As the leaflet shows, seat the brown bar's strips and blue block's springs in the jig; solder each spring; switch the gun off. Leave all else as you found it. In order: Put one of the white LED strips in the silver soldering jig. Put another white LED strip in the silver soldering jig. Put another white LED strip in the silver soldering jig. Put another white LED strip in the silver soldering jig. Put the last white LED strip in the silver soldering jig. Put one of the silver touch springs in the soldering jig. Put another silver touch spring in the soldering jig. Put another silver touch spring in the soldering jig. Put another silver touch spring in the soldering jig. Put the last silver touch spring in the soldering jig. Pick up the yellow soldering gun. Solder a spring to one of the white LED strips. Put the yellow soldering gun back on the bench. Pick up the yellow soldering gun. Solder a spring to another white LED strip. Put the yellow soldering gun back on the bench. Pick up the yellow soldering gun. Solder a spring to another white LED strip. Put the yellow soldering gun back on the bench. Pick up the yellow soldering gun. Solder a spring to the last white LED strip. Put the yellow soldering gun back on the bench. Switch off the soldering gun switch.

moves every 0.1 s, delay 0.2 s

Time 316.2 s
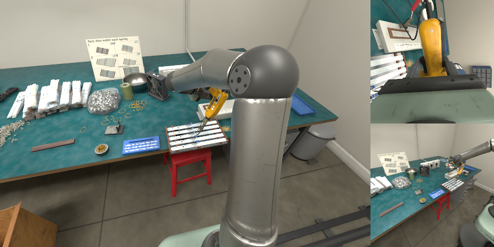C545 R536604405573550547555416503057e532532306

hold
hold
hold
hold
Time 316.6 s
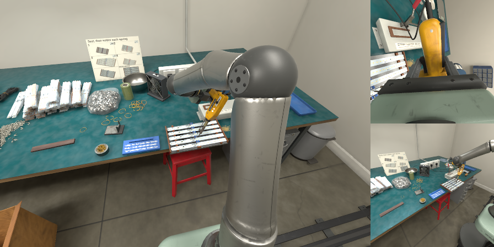C545 R537606405573550547555417504057e532533307

hold
hold
hold
hold
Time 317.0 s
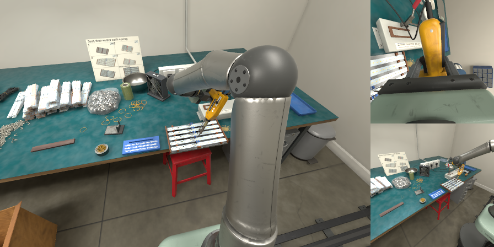C545 R537606405573550547555417504057e532533307

hold
hold
hold
R500501499
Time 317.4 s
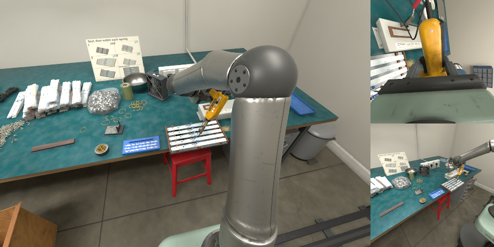C545 R537606405573550547555417504057e532533307

R500503499
R500503499
R500502499
hold
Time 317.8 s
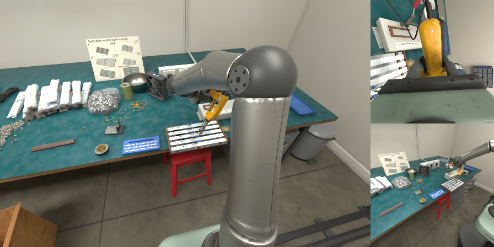C545 R537606404573550547555417504057e532533307

R500500500
hold
hold
hold
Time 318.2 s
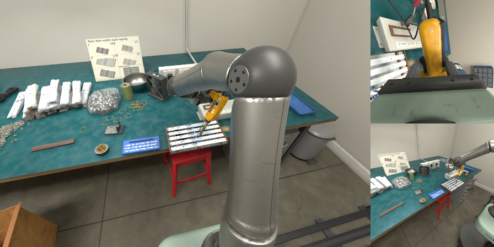C545 R537607404573550547555417504057e532533307

R500500500
R500501500
R500501500
hold
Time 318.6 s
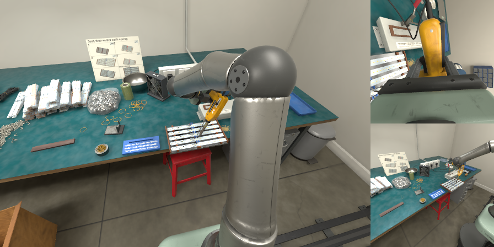C545 R537607404573550547555417504057e532533308

R500500500
hold
hold
hold
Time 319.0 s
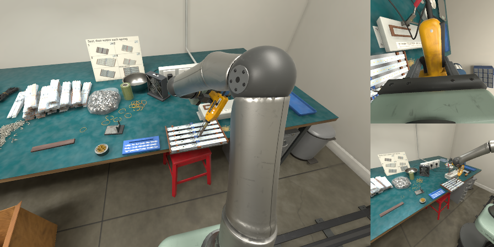C545 R537608404573550547555417504057e532533308

hold
hold
hold
hold
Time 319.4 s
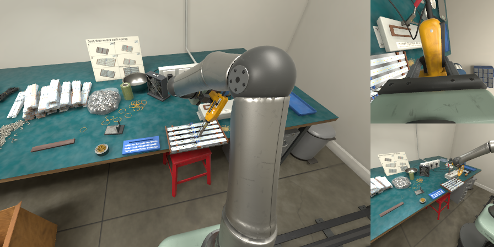C545 R537608404573550547555417504057e532533308

hold
hold
hold
hold
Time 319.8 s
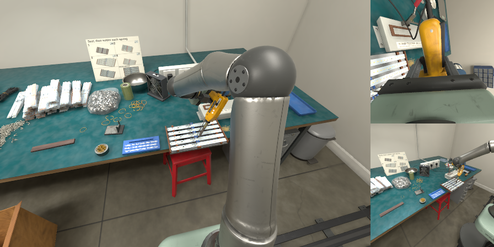C545 R537608404573550547555417504057e532533308

hold
hold
hold
hold
